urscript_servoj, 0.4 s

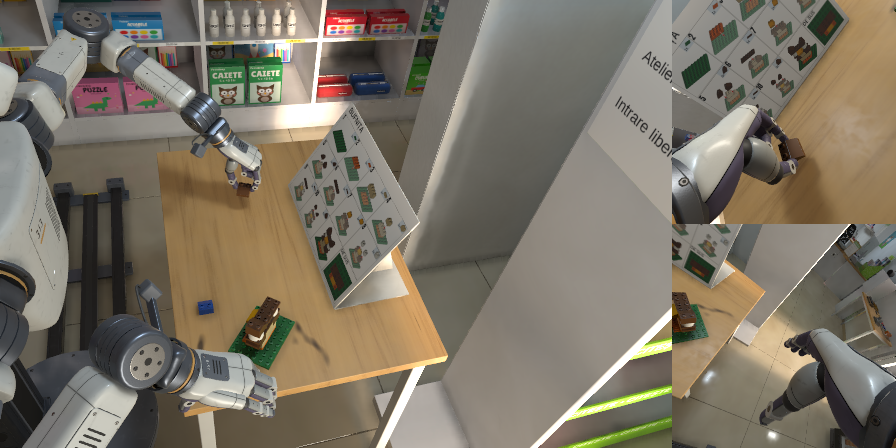R joints 119 93 -89 136 -95 85 -136, 390 -345 267, 0 0 -100, 100 0 0, 96, tips 15 -12 123, 21 106 124, 4 106 125, -13 107 122, -28 104 102. L joints 104 74 -118 118 64 -43 36, 509 299 77, 0 0 -100, -94 34 0, 15, tips 15 -25 124, 16 -66 125, 6 -44 63, -10 -41 57, -22 -41 52. Torso joints 559. Base. Camera 364 -708 1035, 26 64 -72, 96 -25 12
servoj([2.0728, 1.6251, -1.5565, 2.3821, -1.6584, 1.4761, -2.3805]) # right
rq_move(0) # right
set_thumb([0.015, -0.012, 0.123]) # right
set_index([0.021, 0.106, 0.124]) # right
set_middle([0.004, 0.106, 0.125]) # right
set_ring([-0.013, 0.107, 0.122]) # right
set_little([-0.028, 0.104, 0.102]) # right
servoj([1.8117, 1.2932, -2.0659, 2.0664, 1.1253, -0.7434, 0.6236]) # left
rq_move(215) # left
set_thumb([0.015, -0.025, 0.124]) # left
set_index([0.016, -0.066, 0.125]) # left
set_middle([0.006, -0.044, 0.063]) # left
set_ring([-0.010, -0.041, 0.057]) # left
set_little([-0.022, -0.041, 0.052]) # left
set_torso([0.559])
set_base([0.000, 0.000, 0.0000])

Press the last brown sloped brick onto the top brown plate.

servoj([2.0721, 1.6270, -1.5575, 2.3831, -1.6597, 1.4740, -2.3809]) # right
servoj([1.7814, 1.0060, -1.9821, 2.1277, 1.0289, -0.8386, 0.9072]) # left
rq_move(255) # left
set_thumb([0.017, -0.046, 0.119]) # left
set_index([0.018, -0.046, 0.119]) # left
set_middle([0.006, -0.045, 0.063]) # left
set_ring([-0.010, -0.042, 0.057]) # left
set_little([-0.021, -0.042, 0.051]) # left
